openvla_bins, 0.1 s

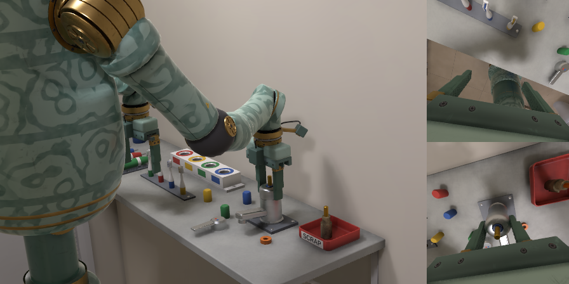R 132 114 1529, 7 95 31, 55 22 -81, 49. L -180 52 1641, 6 95 31, 68 18 -71, 110. Base. Camera 669, -7 -95 -31

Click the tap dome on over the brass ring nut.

128 130 128 128 128 128 91 128 128 128 128 128 128 255 128 128 128
